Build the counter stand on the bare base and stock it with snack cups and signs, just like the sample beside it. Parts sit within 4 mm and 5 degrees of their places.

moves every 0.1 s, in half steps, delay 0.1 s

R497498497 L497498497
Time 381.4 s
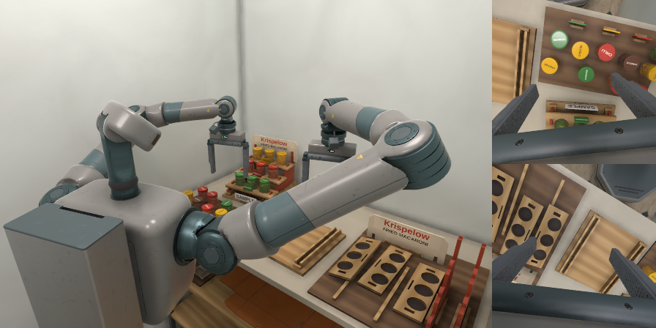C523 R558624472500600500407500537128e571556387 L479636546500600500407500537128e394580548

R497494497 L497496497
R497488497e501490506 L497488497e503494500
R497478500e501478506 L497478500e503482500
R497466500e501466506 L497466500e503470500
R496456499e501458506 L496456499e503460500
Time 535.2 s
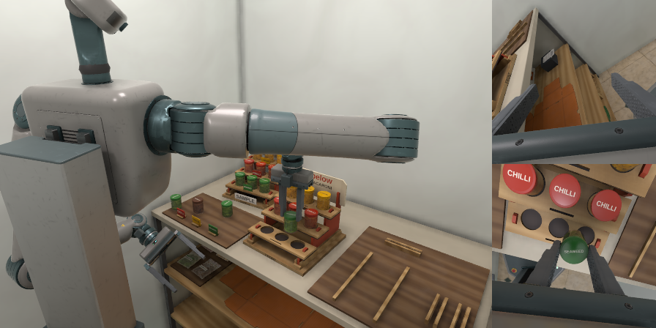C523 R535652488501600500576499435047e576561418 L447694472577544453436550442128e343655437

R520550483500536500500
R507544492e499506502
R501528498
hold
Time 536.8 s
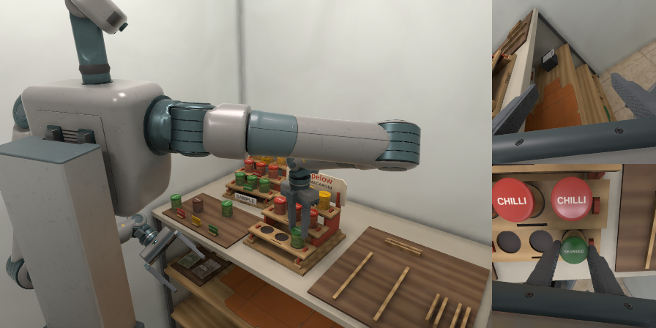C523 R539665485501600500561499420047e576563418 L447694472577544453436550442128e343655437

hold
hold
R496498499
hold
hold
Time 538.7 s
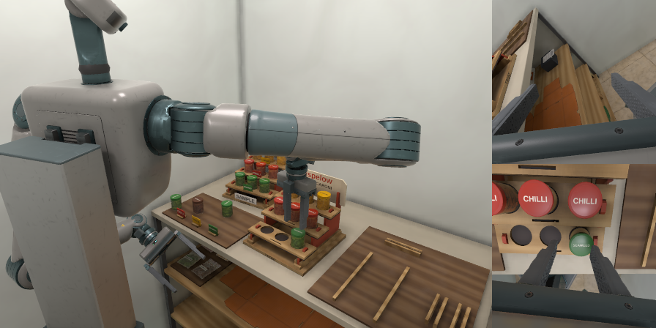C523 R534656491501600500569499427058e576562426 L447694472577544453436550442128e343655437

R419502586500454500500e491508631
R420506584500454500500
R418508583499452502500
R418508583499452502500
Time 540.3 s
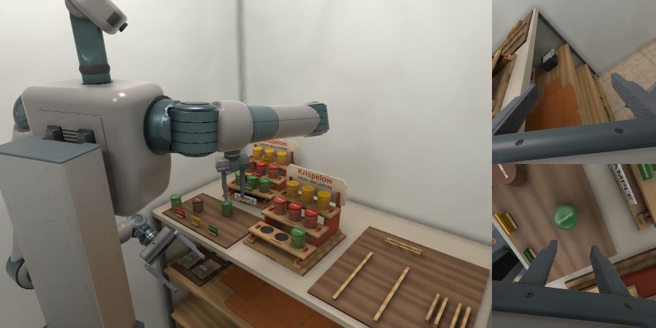C523 R480663550500600499595500531058e543570503 L447694472577544453436550442128e343655437

R465518533502480501500
R483512516
hold
R498502499
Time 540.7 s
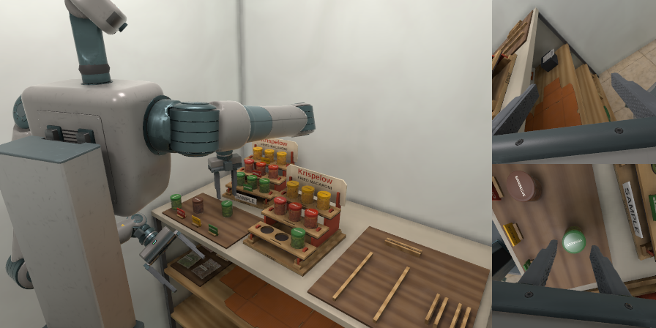C523 R474666556500600500591500541058e538572507 L447694472577544453436550442128e343655437

hold
hold
hold
hold
R501498498
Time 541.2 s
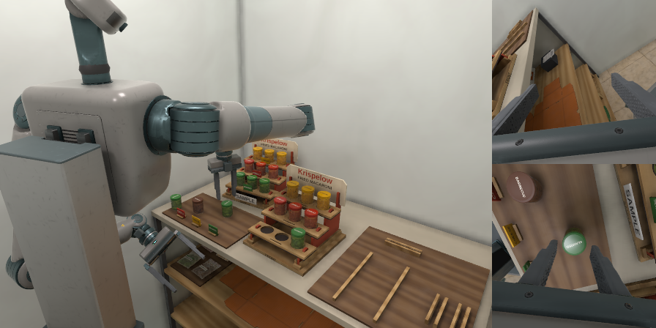C523 R474666556500600500591500541058e538572507 L447694472577544453436550442128e343655437

hold
hold
hold
R499508497 Le503488505
R499522496
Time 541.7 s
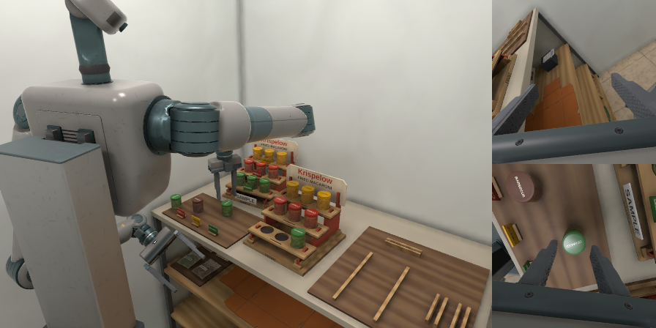C523 R474666556500600500591500541058e538572507 L447694472577544453436550442128e343655437

R499538496
R499546497
R499542497
R498532499
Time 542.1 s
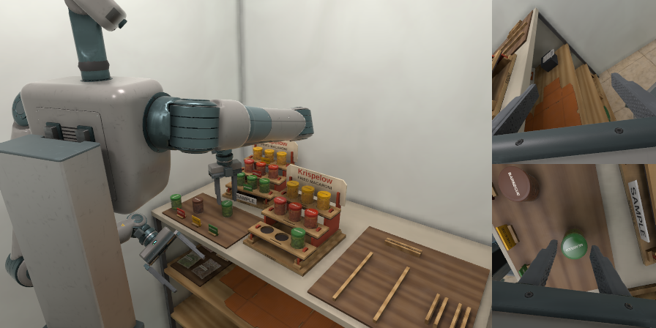C523 R474674556500600500591500541058e537576507 L447694472577544453436550442128e344653437

R499518497
hold
hold
hold
R498498499500500500485
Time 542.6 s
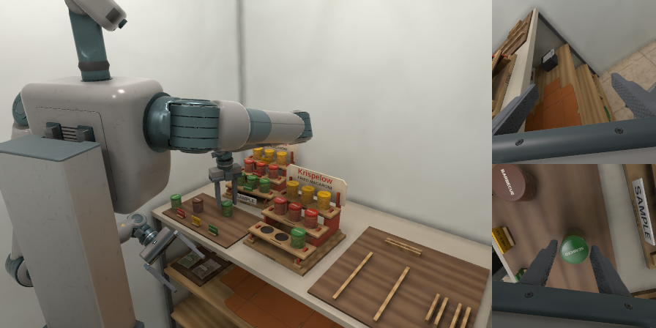C523 R474676556500600500591500541058e536578506 L447694472577544453436550442128e344653437

hold
hold
R499498497
R499496497
R499482497500500500495
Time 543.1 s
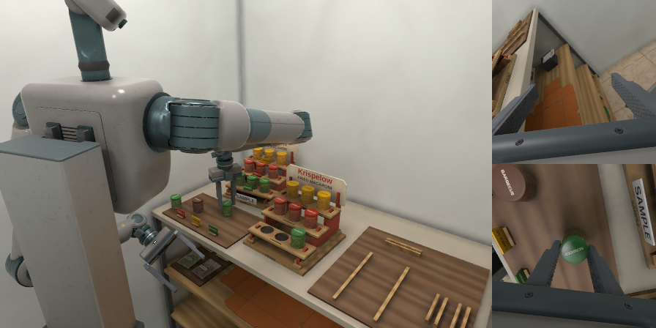C523 R474676556500600500591500541047e536578507 L447694472577544453436550442128e344653437

R501464496
R505440485500494500500
R511424466500484500500
R524424434500466500500
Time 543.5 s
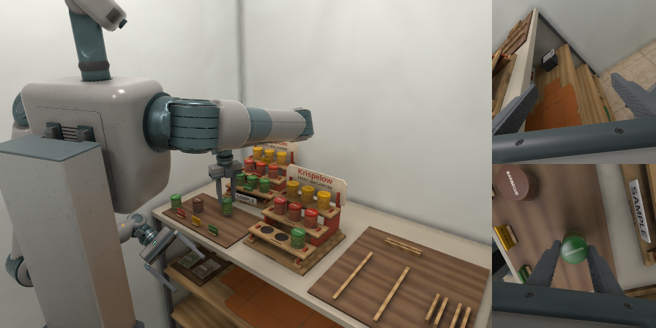C523 R475670555500600500590500543047e539573505 L447694472577544453436550442128e344653437

R538436405498450499500e563446451
R553458382498436499500e576456429
R564476373498428499500e580460416
R577488373498424499500
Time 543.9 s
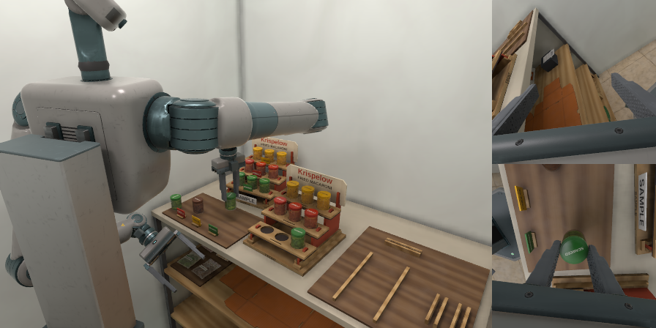C523 R482659539500600501573499568047e552565494 L447694472577544453436550442128e343653437

R586492378498422499500
R593494382498422499500
R601494389498422499500
R607492399498422499500e566466361
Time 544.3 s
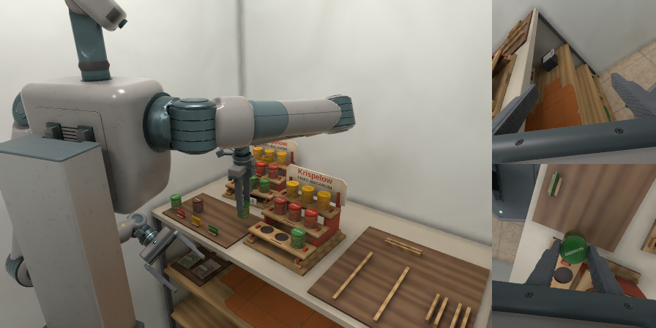C523 R497658518500600501535499594047e566560473 L447694472577544453436550442128e344653437

R610494408498424499500e557468356
R605496424498432499500e542468371
R595500435498440499500
R578504451499452497500
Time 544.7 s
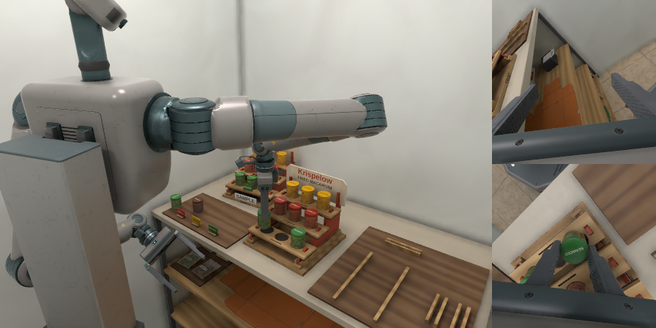C523 R516658503499600500492500600047e574555449 L447694472577544453436550442128e344653437

R561510464501462498500
R538516478501476498500
R520518489
R506514495
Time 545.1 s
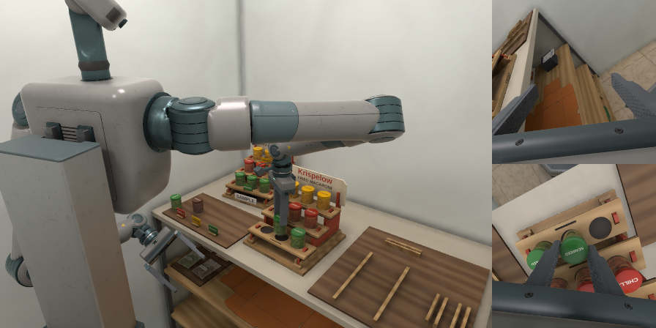C523 R526660497500600500471500596047e576555439 L447694472577544453436550442128e344653437

hold
hold
hold
hold
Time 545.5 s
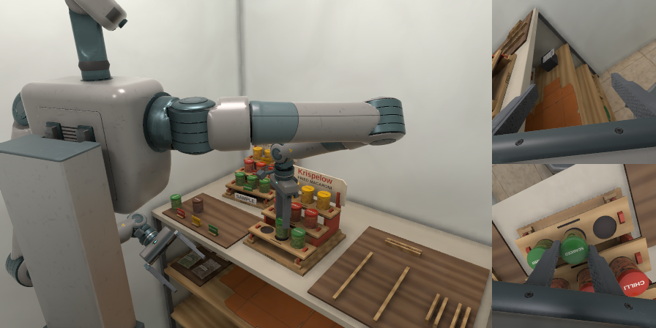C523 R527661497500600500470500595047e576555439 L447694472577544453436550442128e344653437

hold
R496498501
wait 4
R496500499
R496504499
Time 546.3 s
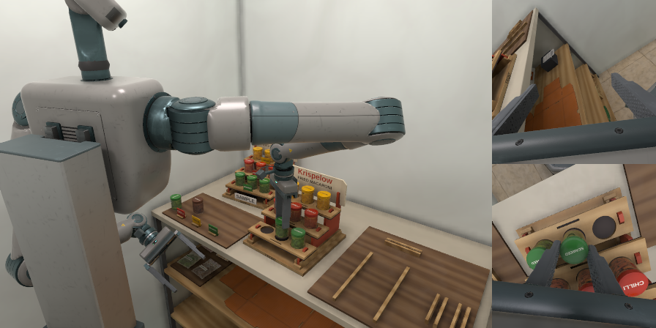C523 R527661497500600500470500596047e576555440 L447694472577544453436550442128e344653437

R497506501
R497508501
R498510499
R497510497
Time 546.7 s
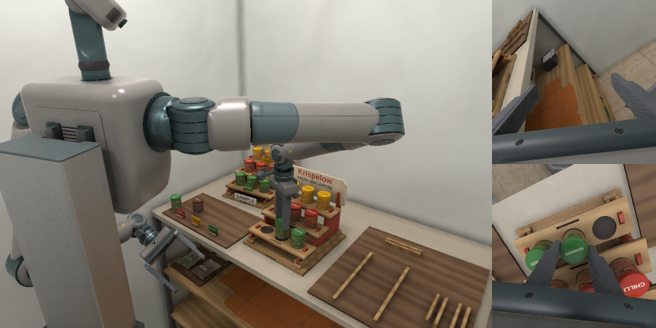C523 R527663497500600500470500596047e576556441 L447694472577544453436550442128e344653437

R497510497
R496508499
R498506499
hold
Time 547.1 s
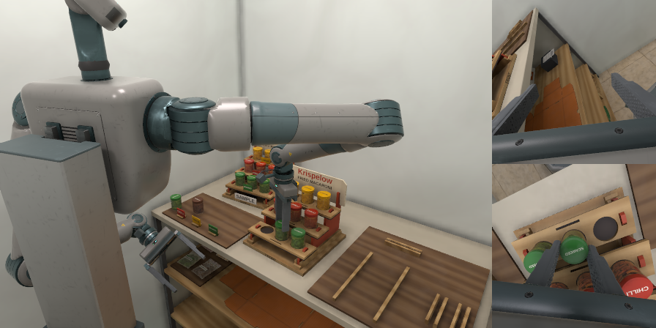C523 R527665497500600500470500596047e576557441 L447694472577544453436550442128e344653437

R498500499
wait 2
R496498499500500500511
R496494499
R498492499
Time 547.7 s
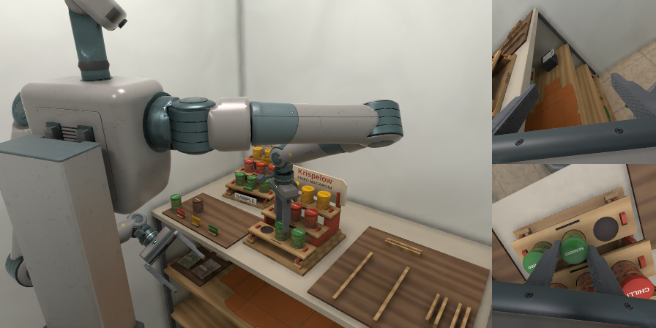C523 R527665497500600500470500596058e576557441 L447694472577544453436550442128e344653437

R498486499
R498476499
R494462500
R482454509500502500500e499478510
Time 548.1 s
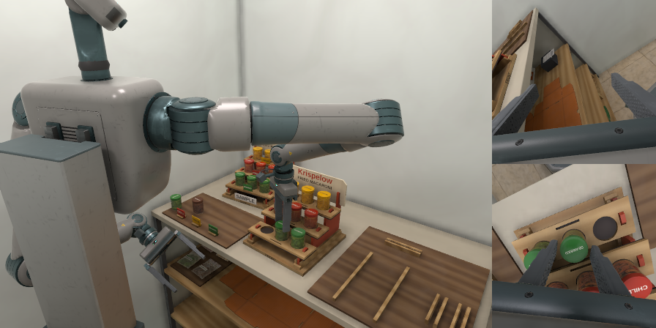C523 R527663497500600500470500596058e576556440 L447694472577544453436550442128e344653437

R464456520499504502500e496476534
R435466543499508502500
R411478558499512504500
R392488571501514504500
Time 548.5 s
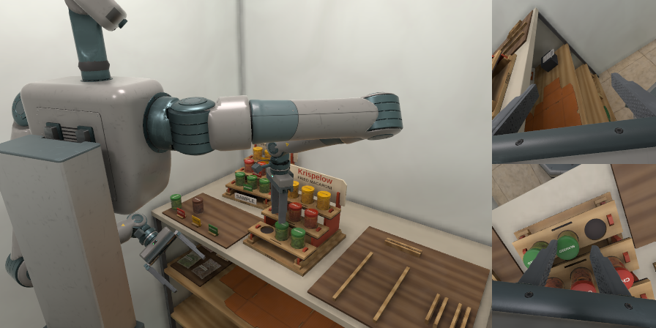C523 R520656502499600500473500596058e574553450 L447694472577544453436550442128e344653437

R387498574501514504500
R385504573503514505500e452514628
R387506574502516507500
R387506574502516507500
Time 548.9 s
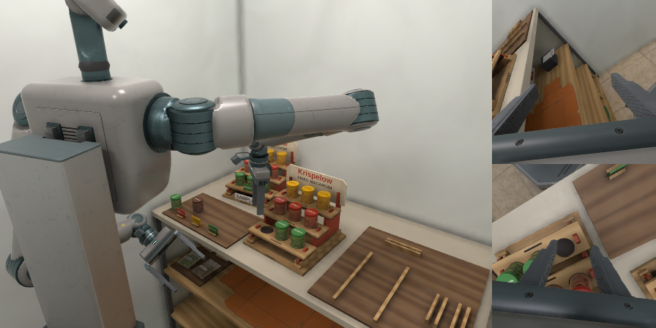C523 R501656515497600500482499598058e566556473 L447694472577544453436550442128e344653437

R387508574500516506500
R387508574501514504500e429522608
R387508576501514504500e424522602
R387506574502516507500e421524593
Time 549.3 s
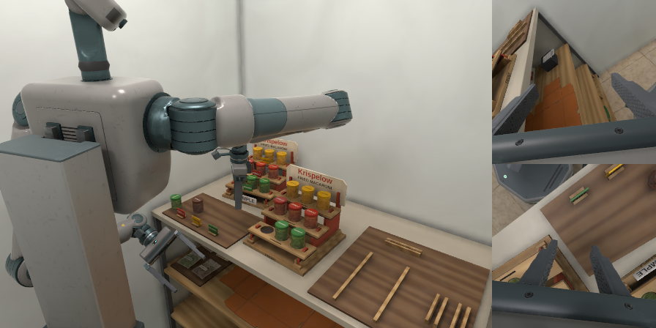C523 R482658528493600501491499600058e554560492 L447694472577544453436550442128e344653437

R387506574502516507500e419526586
R387506574502516507500e416524581
R387508574501514504500
R387508574501514504500
